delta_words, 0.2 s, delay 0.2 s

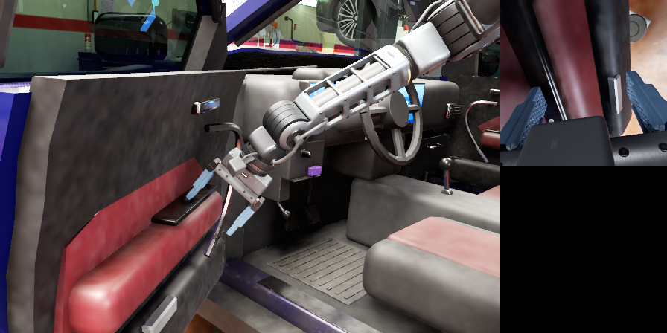R -53 305 842, -57 81 14, 79 58 -20, 94. Camera 1049, 2 24 97, 100 -6 0

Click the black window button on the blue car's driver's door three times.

R right 1 up 1 near 1 tipright 1
